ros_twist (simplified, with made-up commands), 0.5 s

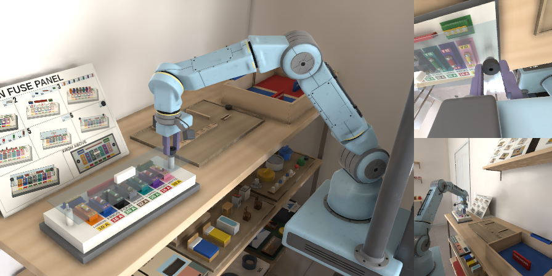R 478 389 113, -1 1 -100, -4 -100 -1, 26. Base. Camera -170 1140 677, 50 -73 -47, -80 -59 5

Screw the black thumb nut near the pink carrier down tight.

twist: {linear: {x: 0.022, y: -0.017, z: -0.002}, angular: {x: 0.00, y: 0.00, z: -2.18}}
gripper: {position: 0.000}
cmd_vel: {linear: {x: 0.000, y: 0.000}, angular: {z: 0.000}}
